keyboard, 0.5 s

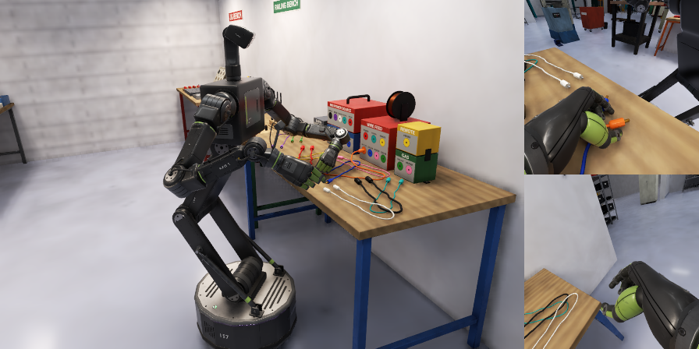R 156 438 1137, 64 61 47, 58 1 -81, 19, tips 15 23 124, 15 71 125, 6 43 74, -10 40 66, -22 39 59. L 223 633 1741, -59 80 12, 19 0 98, 19, tips 15 -23 124, 15 -70 126, 6 -44 74, -10 -40 66, -21 -39 60. Base. Camera 1457, -2 34 94, 100 5 0

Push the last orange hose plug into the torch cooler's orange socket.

R> x1 L> a1 f13 x1
